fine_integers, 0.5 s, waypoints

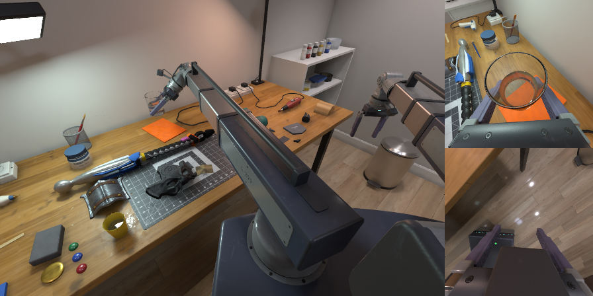R 649 -260 798, 0 0 -100, 0 -100 0, 80. L 650 692 882, -26 72 -64, 94 34 0, 70. Camera -158 262 1313, 78 11 -62, 12 -99 -2
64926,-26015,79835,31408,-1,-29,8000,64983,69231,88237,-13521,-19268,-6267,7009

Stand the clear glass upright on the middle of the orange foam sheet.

64898,-26024,79831,31412,-4,-17,8000,68808,69881,88280,-14080,-18956,-6505,6026
